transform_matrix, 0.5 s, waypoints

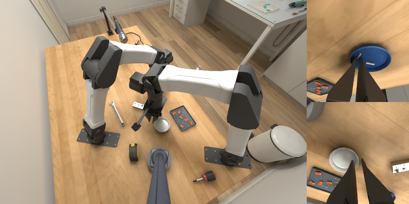R 149 55 83, 1 -1 -100, 25 97 -1, 15. L 369 61 19, -8 -28 -96, 96 -27 0, 7. Camera -92 10 631, 53 8 -85, 15 -99 0
right matrix: -0.968 0.252 0.013 0.149 0.252 0.968 -0.013 0.055 -0.016 -0.009 -1.000 0.083; gripper: 0.015
left matrix: 0.263 0.961 -0.081 0.369 0.918 -0.275 -0.284 0.061 -0.296 0.000 -0.955 0.019; gripper: 0.007

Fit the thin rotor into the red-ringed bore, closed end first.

right matrix: -0.967 0.253 0.013 0.149 0.253 0.967 -0.013 0.055 -0.016 -0.010 -1.000 0.082
left matrix: 0.264 0.961 -0.082 0.370 0.918 -0.276 -0.284 0.060 -0.295 -0.001 -0.955 0.017
